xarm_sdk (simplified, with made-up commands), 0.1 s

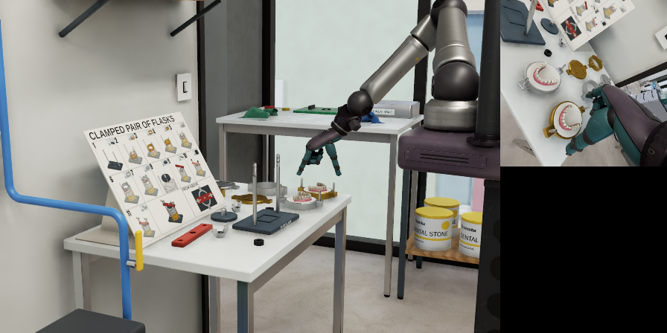R 480 -99 78, 8 -9 -99, 83 55 1, 72, tips 15 -12 123, 16 105 124, 6 44 74, -10 40 66, -21 39 60. Camera -390 1562 482, 55 -81 -20, -83 -56 0
arm.set_servo_cartesian([480.3, -99.1, 77.5, 179.3, 7.0, 123.5])
arm.set_gripper_position(637)
arm.move_thumb(15.1, -12.3, 123.0)
arm.move_index(15.5, 105.5, 123.8)
arm.move_middle(5.9, 43.8, 74.4)
arm.move_ring(-9.9, 40.1, 66.4)
arm.move_little(-21.1, 39.1, 60.0)

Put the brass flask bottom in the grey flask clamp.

arm.set_servo_cartesian([480.7, -98.6, 68.9, 179.3, 6.9, 123.4])
arm.set_gripper_position(636)
arm.move_thumb(14.9, -12.0, 123.1)
arm.move_index(15.7, 105.6, 124.2)
arm.move_middle(5.9, 43.8, 74.3)
arm.move_ring(-10.0, 40.4, 66.3)
arm.move_little(-21.4, 39.2, 60.2)
